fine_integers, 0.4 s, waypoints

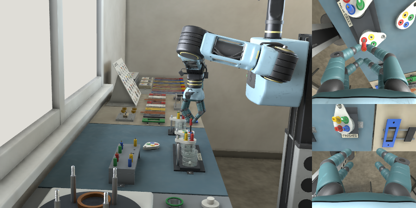R 320 -357 971, 0 0 -100, 9 -100 0, 55, tips 18 -35 131, 19 35 131, -19 36 131, -19 -35 131. L 329 -74 932, 0 0 -100, 95 -31 0, 7, tips 19 11 131, 19 -12 131, -19 -8 129, -19 6 129. Base. Camera 325 1374 1313, 11 -97 -22, -99 -12 3
31974,-35653,97133,-31366,-1476,-4,5459,1821,-3542,13119,1857,3537,13064,-1857,3571,13099,-1857,-3528,13091,32863,-7419,93177,-25387,-18459,10,729,1864,1138,13101,1857,-1211,13105,-1857,-779,12856,-1857,585,12865,0,0,0

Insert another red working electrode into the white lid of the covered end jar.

31989,-35643,97129,-31368,-1477,2,5476,1817,-3542,13118,1857,3569,13067,-1857,3599,13101,-1857,-3559,13094,32875,-7431,89909,-25405,-18472,12,0,1864,738,13001,1857,-511,12905,-1857,-591,12774,-1857,485,12865,4,-4,1
